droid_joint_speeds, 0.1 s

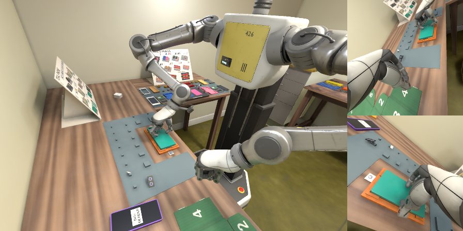R joints 71 33 -115 126 17 -86 132, 464 -38 25, 0 1 -100, 100 -5 0, 25, tips 15 20 120, 18 75 121, 7 47 72, -11 45 64. L joints 42 86 -80 133 40 -25 29, 465 289 93, 1 0 -100, -64 77 -1, 0, tips 19 -44 122, 20 -58 123, 7 -48 73, -11 -45 65. Torso joints 735. Base. Camera 744 496 528, -45 -71 -54, -86 50 7

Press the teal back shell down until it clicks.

[0.00, 0.00, 0.00, 0.00, 0.00, 0.00, 0.00, 0.73, 0.000, 0.000, 0.000, 0.000, 0.010, 0.001, 0.000, 0.000, 0.009, 0.000, -0.006, 0.009, 0.00, 0.00, 0.00, 0.00, 0.00, 0.00, 0.00, 1.00, 0.000, 0.000, 0.000, 0.000, 0.000, 0.000, 0.000, 0.000, 0.000, 0.000, 0.000, 0.000, 0.000, 0.000, 0.000, 0.00]
